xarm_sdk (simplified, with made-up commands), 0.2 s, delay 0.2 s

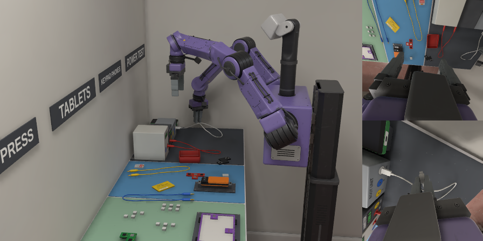R 501 -454 82, 9 -11 -99, -78 -62 0, 11. L 507 -27 360, 0 0 -100, 0 -100 0, 94. Base. Camera 106 1688 814, 21 -92 -32, -98 -22 -2
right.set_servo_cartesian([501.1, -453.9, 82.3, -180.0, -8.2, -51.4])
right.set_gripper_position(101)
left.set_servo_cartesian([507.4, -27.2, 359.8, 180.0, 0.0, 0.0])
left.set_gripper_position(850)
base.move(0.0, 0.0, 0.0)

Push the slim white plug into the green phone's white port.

right.set_servo_cartesian([538.0, -495.7, 79.8, -180.2, -9.5, -9.3])
right.set_gripper_position(0)
left.set_servo_cartesian([507.1, -27.3, 360.1, 180.0, 0.0, 0.0])
base.move(-0.1, 0.0, 0.0)
